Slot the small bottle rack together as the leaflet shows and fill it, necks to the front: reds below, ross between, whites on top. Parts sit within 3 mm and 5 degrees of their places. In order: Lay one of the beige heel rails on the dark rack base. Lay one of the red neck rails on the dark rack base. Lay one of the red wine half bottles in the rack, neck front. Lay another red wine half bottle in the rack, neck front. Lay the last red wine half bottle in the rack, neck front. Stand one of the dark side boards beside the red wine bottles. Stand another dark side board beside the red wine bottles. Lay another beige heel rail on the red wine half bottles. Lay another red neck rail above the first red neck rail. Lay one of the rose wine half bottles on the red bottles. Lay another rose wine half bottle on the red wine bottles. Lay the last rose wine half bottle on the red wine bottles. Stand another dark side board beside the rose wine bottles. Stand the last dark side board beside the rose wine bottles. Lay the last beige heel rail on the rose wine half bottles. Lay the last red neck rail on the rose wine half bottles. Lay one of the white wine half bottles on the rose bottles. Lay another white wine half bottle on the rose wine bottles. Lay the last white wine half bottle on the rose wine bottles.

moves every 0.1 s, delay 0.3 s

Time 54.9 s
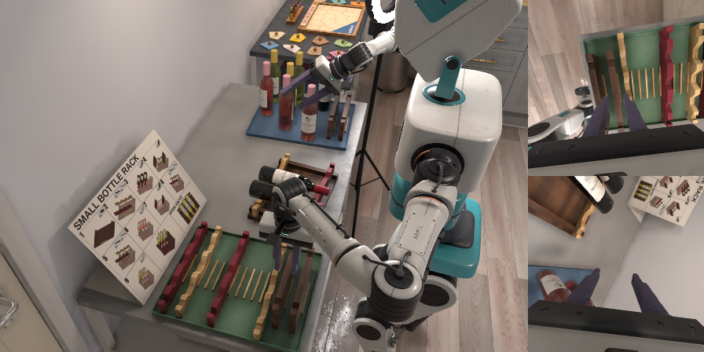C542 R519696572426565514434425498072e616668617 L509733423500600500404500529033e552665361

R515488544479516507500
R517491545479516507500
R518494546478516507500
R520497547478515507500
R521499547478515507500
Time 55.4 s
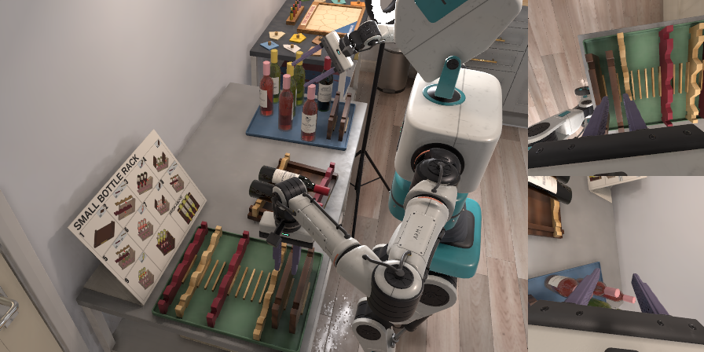C542 R527687596421560513452426548072e643666619 L509733423500600500404500529033e552665361

R522503547478515507500e537495486
R523506547478514507500
R524507547478514507500
R525510546478513506500
R524511544479512506500
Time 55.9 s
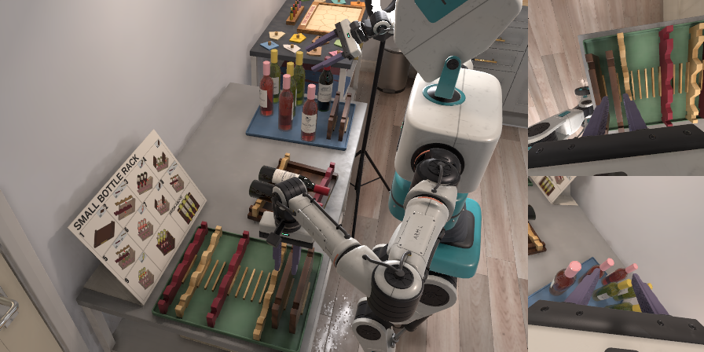C542 R539687622417554512480451585072e668662611 L509733423500600500404500529033e552665361

R523512541481511506500
R520511535484509505500
R516510527487507503500
R511507518491505502500
R506504511495503501500
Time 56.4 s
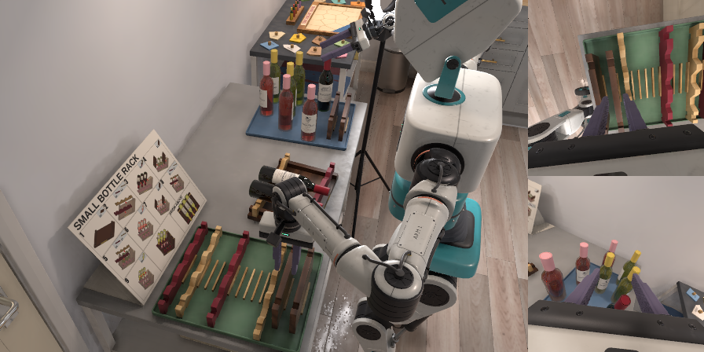C542 R551692644414549511504484599072e678661605 L509733423500600500404500529033e552665361

R503502505498502501500
hold
R500500500
hold
hold
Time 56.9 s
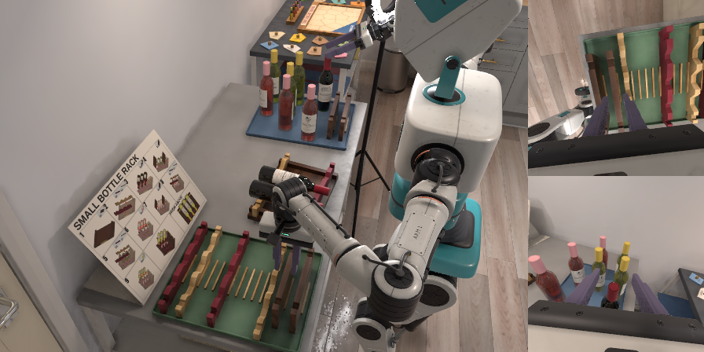C542 R557696653412546511513500599072e679662605 L509733423500600500404500529033e552665361

R500501500
R500501500500499499500
hold
R499500500500500500500
Re501504500
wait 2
